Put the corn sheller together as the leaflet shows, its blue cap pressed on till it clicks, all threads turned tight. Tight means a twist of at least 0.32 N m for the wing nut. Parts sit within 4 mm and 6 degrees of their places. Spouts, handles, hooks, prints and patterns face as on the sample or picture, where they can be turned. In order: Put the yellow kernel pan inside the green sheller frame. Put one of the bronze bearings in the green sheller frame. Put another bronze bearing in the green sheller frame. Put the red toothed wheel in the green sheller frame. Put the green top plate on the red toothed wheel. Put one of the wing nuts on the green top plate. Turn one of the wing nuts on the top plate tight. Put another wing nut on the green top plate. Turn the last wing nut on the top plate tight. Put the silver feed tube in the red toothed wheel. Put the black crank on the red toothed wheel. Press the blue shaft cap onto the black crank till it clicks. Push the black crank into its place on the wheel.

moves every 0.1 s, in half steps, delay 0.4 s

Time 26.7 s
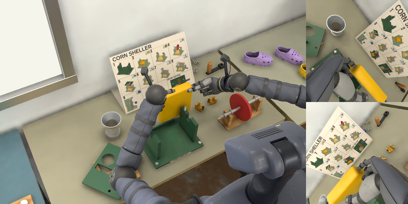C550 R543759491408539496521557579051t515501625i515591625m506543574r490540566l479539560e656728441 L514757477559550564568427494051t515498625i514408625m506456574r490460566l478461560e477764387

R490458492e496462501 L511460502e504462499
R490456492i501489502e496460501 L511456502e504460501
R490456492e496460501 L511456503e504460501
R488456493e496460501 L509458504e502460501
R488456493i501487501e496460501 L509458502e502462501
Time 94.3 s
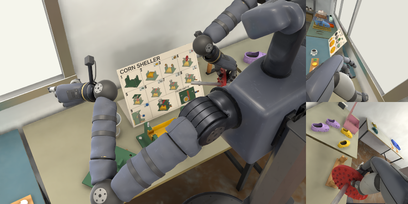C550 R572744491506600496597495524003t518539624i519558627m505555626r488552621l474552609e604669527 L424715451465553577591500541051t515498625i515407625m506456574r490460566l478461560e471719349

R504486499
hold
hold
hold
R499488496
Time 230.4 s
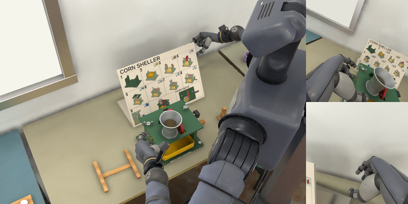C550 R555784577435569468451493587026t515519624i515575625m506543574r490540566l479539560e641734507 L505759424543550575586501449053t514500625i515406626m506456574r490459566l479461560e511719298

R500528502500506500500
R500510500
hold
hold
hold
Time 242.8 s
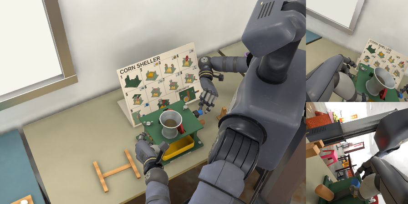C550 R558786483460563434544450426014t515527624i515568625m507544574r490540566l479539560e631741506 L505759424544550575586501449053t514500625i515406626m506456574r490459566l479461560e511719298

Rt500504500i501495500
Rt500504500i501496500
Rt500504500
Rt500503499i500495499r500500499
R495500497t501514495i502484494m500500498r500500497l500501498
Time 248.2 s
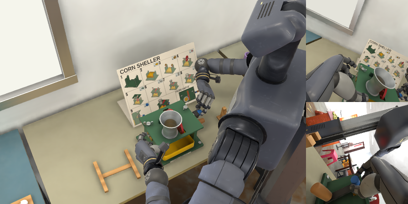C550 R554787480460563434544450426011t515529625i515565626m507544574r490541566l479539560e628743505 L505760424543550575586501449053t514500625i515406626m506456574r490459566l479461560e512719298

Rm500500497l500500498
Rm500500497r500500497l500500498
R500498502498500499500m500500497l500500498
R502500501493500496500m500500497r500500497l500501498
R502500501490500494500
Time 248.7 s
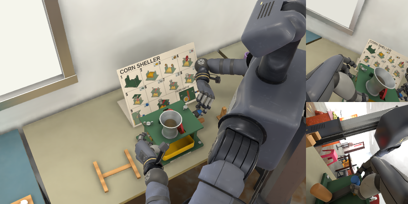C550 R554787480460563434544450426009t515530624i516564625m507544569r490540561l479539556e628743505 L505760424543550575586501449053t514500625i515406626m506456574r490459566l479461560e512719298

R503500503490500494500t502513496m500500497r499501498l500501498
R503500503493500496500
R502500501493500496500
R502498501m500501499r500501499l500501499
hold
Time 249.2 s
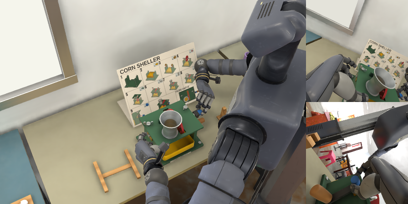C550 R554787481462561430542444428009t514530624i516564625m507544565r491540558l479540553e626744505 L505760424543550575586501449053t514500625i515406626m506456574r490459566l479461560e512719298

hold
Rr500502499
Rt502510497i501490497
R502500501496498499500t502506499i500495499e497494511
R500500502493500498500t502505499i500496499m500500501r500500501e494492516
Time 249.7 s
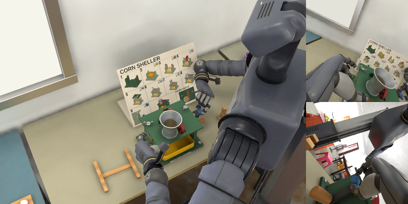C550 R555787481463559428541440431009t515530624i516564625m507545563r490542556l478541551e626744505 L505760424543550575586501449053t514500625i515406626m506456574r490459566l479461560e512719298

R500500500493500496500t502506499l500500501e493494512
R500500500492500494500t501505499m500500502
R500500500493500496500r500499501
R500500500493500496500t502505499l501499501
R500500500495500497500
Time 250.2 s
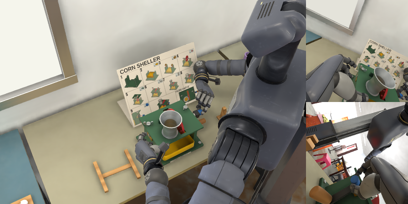C550 R555787481464557426540438433010t515529624i515565625m507545563r490543556l478542551e625744507 L505760424543550575586501449053t514500625i515406626m506456574r490459566l479461560e512719298

hold
hold
hold
hold
Rt500507499
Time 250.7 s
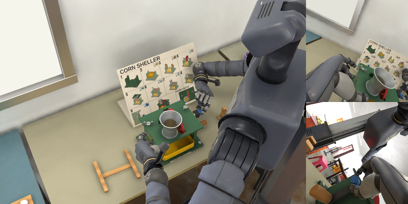C550 R555787481467554423538432437011t516529624i515564625m507545565r490542557l479541552e623744507 L505760424543550575586501449053t514500625i515406626m506456574r490459566l479461560e512719298

hold
Rt500508498i501494498
Ri501493498m500500499l500501499
Rt500509498r499501499
hold
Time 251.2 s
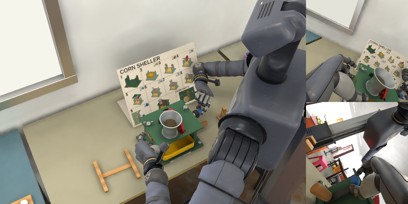C550 R555787481467554423538433437011t516529624i515564625m507545565r490542557l479541552e623744507 L505760424543550575586501449053t514500625i515406626m506456574r490459566l479461560e512719298

R500500500503500503500
R502498500507500504500i501492498m500500499
R502498500507500504500t500509497r500500499l500500499e511490510
R500498500505500503500t499510497
Ri501492498
Ri501491498
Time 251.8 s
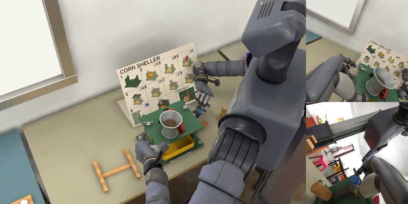C550 R555787481466555424539435435010t516529625i515564625m507545563r489543557l478542552e624744507 L505760424543550575586501449053t514500625i515406626m506456574r490459566l479461560e512719298

hold
Rt500511497
hold
Rt500512497i502490497
Rt500508498i501493498
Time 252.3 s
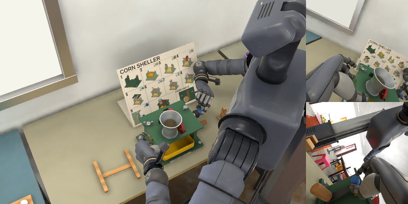C550 R555787481465557425540437433010t516529624i515564625m507545563r490543556l478542551e624743508 L505760424543550575586501449053t514500625i515406626m506456574r490459566l479461560e512719298

Rt500502500i500498500
Rt500499500i500501500
Rt500498500i500502500
Rt500497500i500504500
Rt500496500i500505500m500500501
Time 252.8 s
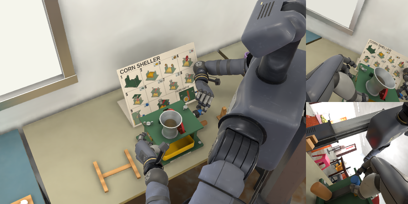C550 R555787481465556425540437433010t516529624i515564625m507545563r490543556l478542551e624743508 L505760424543550575586501449053t514500625i515406626m506456574r490459566l479461560e512719298

Rt500495500i500505500m500499505r500499502l500499501
Rm500499506r500498506l501498505
Ri500502500m499500506r500499505l501499504
Rm499500506r500499503l501499506
Rt499500500m500500505r500498503
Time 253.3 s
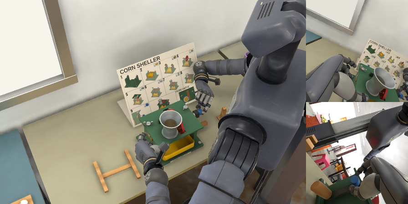C550 R555787481465556425540437433017t516525625i515569625m507545563r490543556l478542551e624743508 L505760424543550575586501449053t514500625i515406626m506456574r490459566l479461560e512719298

Rm500499503r500498504l501499504
Rm500500502l500500502
hold
Rr500501501
Rr500501501
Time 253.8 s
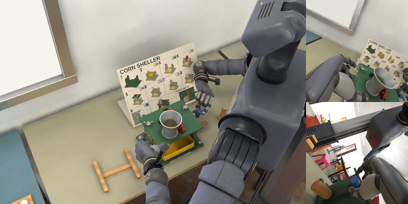C550 R555787481465556425540437433021t515522625i515572625m506543573r490540562l478539558e624743508 L505760424543550575586501449053t514500625i515406626m506456574r490459566l479461560e512719298

Rl501500500
hold
R502500501
R509500504
R514500507
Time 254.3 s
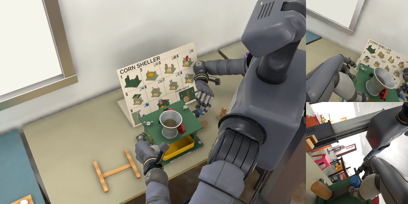C550 R555787481465557425540437433021t515522625i515572625m506543574r490540565l478539559e624743509 L505760424543550575586501449053t514500625i515406626m506456574r490459566l479461560e512719298

R519500510
R521500511t500506500i500496500
R519500510
R512500507t500506500
R505500505t500505500i499496500
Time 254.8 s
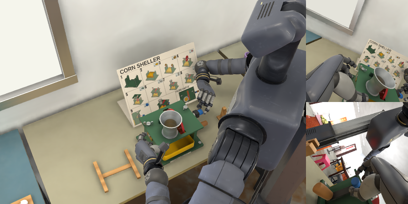C550 R557787482465556425540437433021t515522625i515572625m506543574r490540566l479539559e626742509 L505760424543550575586501449053t514500625i515406626m506456574r490459566l479461560e512719298

Rt500505500i500496500
Rt500505500i500496500
Rt500505500i500495500
Rt500505500i500495500
R500500498t500504500i500495500
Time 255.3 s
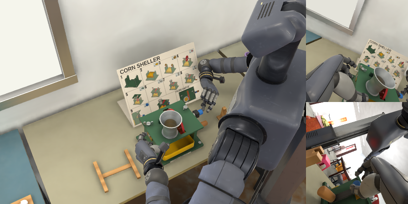C550 R560787484465556425540437433011t515529625i515567625m506543574r490540566l479539559e628740509 L505760424543550575586501449053t514500625i515406626m506456574r490459566l479461560e512719298

R495500497i501495500
R493500496t500502499i500499499
R490500494t501511497i502490497m500500499r500500499l500500499
R493500496t500501500i500499500m500500501r500500501l500499500
R495500497t500508497i501492498m500500499r500500499l500500499
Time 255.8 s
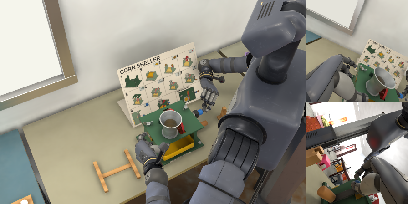C550 R560787484465556425540437433000t515537625i516560626m506543574r490540566l479539559e628741509 L505760424543550575586501449053t514500625i515406626m506456574r490459566l479461560e512719298

R497500497t500508497i501492497m500500497r500500497l501500497
Rt499495501i499501501m500500501r500500501l500500501
Rm500500501r500500502
Rm500500502r500500502l500500502
Ri500501500
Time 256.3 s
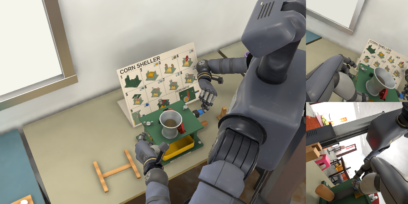C550 R558787483465557425540437433000t516542623i516554624m506543574r490540565l479539559e627741509 L505760424543550575586501449053t514500625i515406626m506456574r490459566l479461560e512719298

Rt499496501
Rt499496501
Rt498496501
hold
R502500501
R512500507t500501500
R523500511504502501500
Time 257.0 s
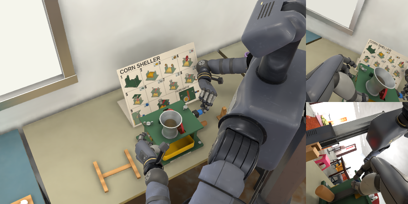C550 R558787483465556425540437433000t515536625i516556625m506544574r490540566l479539560e627741509 L505760424543550575586501449053t514500625i515406626m506456574r490459566l479461560e512719298

R530500505513512503500
R532500496522520505500
R527500485526522506500
R519502477528524505500
R514506472530524505500
R512508472530524503500
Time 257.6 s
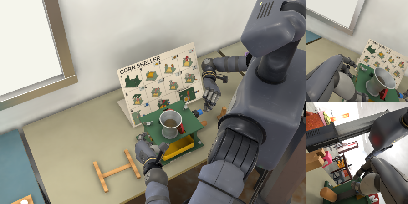C550 R564787484458562434535444425000t514536625i516556625m506544574r490540566l479539560e637736508 L505760424543550575586501449053t514500625i515406626m506456574r490459566l479461560e512719298

R513512470529524501500
R513518470529524499500
R511524470529524499500
R510532473529524499500
R506544476528524497500
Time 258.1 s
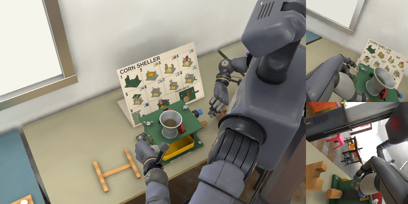C550 R568790478444575465517469406000t514537625i516556625m506544574r490540566l479539560e655727500 L505760424543550575586501449053t514500625i515406626m506456574r490459566l479461560e512719298

R503552479526522496500
R501544485517516496500
R496534493510510498500
R492526502
R487518507502500500500
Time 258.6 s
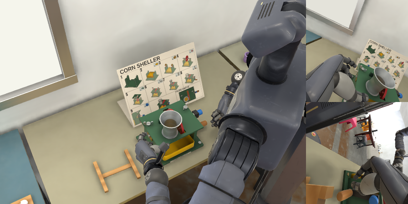C550 R570799473442581496497493400000t514537625i516556625m506544574r490540566l479539560e663724488 L505760424543550575586501449053t514500625i515406626m506456574r490459566l479461560e512719298

R485516508
R485514508
R491508506
R495502505
R497500505
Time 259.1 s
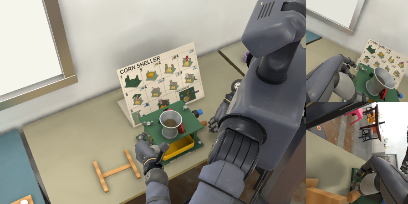C550 R568807473443582506490500400000t514537625i516556625m506544574r490540566l479539560e663728483 L505760424543550575586501449053t514500625i515406626m506456574r490459566l479461560e512719298

R497500505
R497500505
R498500507
R498500507
R497500505
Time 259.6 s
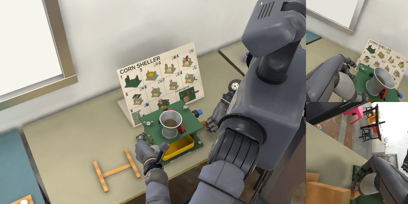C550 R566809474443582506491500400000t514537625i516556625m506544574r490540566l479539560e660731484 L505760424543550575586501449053t514500625i515406626m506456574r490459566l479461560e512719298

R497500505
R497500505
R497500505
hold
R499500502
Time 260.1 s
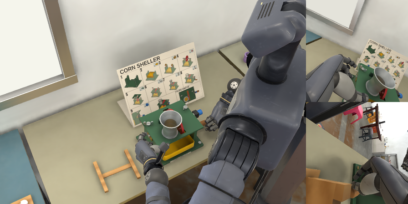C550 R565809476443582506491500400000t515537625i516556625m506544574r490540566l479539560e659731485 L505760424543550575586501449053t514500625i515406626m506456574r490459566l479461560e512719298

hold
hold
hold
hold
hold
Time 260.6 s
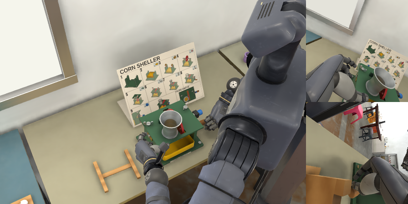C550 R564809477443582506491500400000t515537625i516556625m506544574r490540566l479539560e659731486 L505760424543550575586501449053t514500625i515406626m506456574r490459566l479461560e512719298

hold
R503500497
R505500495
R504500493
R504500491
R504500491
R506500490
R506496490t500495500i499505500
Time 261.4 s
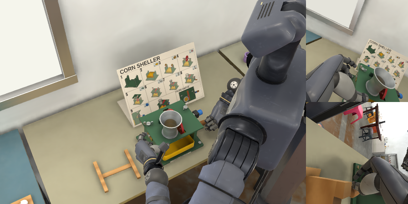C550 R565809476443582506490500400000t515537625i516556625m506544574r490540566l479539560e659731485 L505760424543550575586501449053t514500625i515406626m506456574r490459566l479461560e512719298

R508488492t501487500i499513500
R511480493
R515470494
R519458495
R521454495
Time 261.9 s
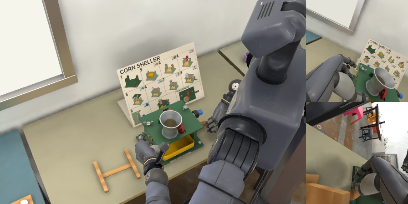C550 R566808473443582506491500400002t515535625i516559625m506544574r490540566l479539560e661730484 L505760424543550575586501449053t514500625i515406626m506456574r490459566l479461560e512719298

R519456495
R516466496
R512476497
R506488499
hold
